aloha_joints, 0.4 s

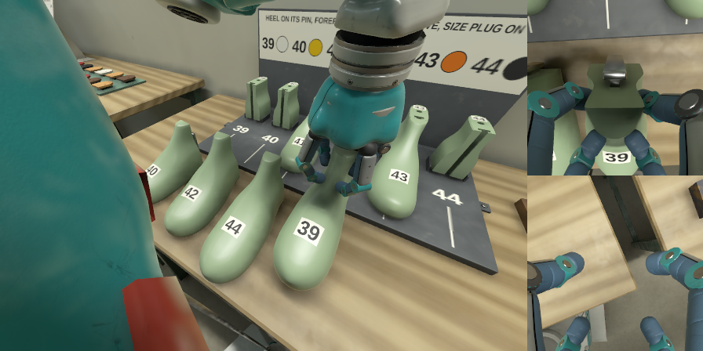R joints 81 89 -86 136 -107 67 29, 383 -325 226, 31 -1 -95, -72 -66 -23, 65, tips 0 -40 123, 39 0 123, 0 39 123, -39 0 123. L joints 59 44 -69 132 -118 98 66, 321 151 139, 14 4 -99, 87 -48 10, 33, tips 0 26 122, 27 0 123, 0 -20 121, -20 0 121. Torso joints 512. Base. Head 51 43. Camera 128 64 311, 46 57 -68, 78 -63 0
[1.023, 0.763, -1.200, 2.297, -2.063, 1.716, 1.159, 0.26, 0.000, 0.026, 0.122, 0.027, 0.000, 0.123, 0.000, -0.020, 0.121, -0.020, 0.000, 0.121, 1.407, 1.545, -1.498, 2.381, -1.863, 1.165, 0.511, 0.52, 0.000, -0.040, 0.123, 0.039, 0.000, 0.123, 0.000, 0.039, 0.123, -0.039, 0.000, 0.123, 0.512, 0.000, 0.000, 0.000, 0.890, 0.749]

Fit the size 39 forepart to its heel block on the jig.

[1.181, 0.967, -1.055, 2.370, -1.757, 1.716, 1.102, 0.14, 0.000, 0.002, 0.109, -0.007, 0.001, 0.102, 0.001, 0.004, 0.107, 0.003, 0.001, 0.107, 1.406, 1.544, -1.499, 2.381, -1.866, 1.165, 0.513, 0.52, 0.000, -0.039, 0.123, 0.040, 0.000, 0.123, 0.000, 0.040, 0.123, -0.040, 0.000, 0.123, 0.513, 0.000, 0.000, 0.000, 0.890, 0.749]
